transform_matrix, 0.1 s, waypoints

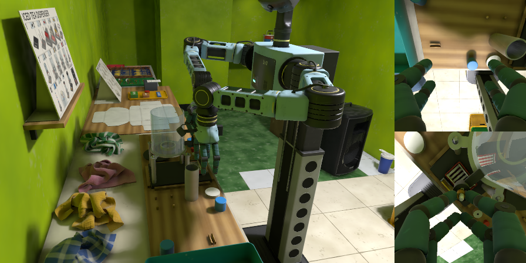R 372 -26 985, 7 8 -99, 76 -65 0, 9, tips 19 -11 132, 19 14 131, -19 6 130, -19 -7 130. L 421 295 1022, 0 0 -100, -1 -100 0, 77, tips 18 47 132, 19 -47 131, -19 -47 132, -19 47 132. Base. Camera 640 1082 1484, -21 -89 -40, -97 23 2
right matrix: 0.644 0.762 0.067 0.372 0.758 -0.648 0.080 -0.026 0.104 -0.001 -0.995 0.985; gripper: 0.009; thumb: 0.019 -0.011 0.132; index: 0.019 0.014 0.131; middle: -0.019 0.006 0.130; ring: -0.019 -0.007 0.130
left matrix: 1.000 -0.009 -0.001 0.421 -0.009 -1.000 -0.002 0.295 -0.001 0.002 -1.000 1.022; gripper: 0.077; thumb: 0.018 0.047 0.132; index: 0.019 -0.047 0.131; middle: -0.019 -0.047 0.132; ring: -0.019 0.047 0.132
base: 0.000 0.000 0.000

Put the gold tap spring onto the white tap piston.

right matrix: 0.643 0.763 0.067 0.372 0.759 -0.646 0.079 -0.026 0.104 0.000 -0.995 0.987; gripper: 0.015; thumb: 0.019 -0.015 0.131; index: 0.019 0.018 0.131; middle: -0.019 0.010 0.130; ring: -0.019 -0.011 0.130
left matrix: 1.000 -0.007 -0.006 0.421 -0.007 -1.000 0.000 0.295 -0.006 0.000 -1.000 1.023; gripper: 0.078; index: 0.019 -0.047 0.132; middle: -0.019 -0.048 0.132; ring: -0.019 0.047 0.131
base: 0.000 0.001 0.000
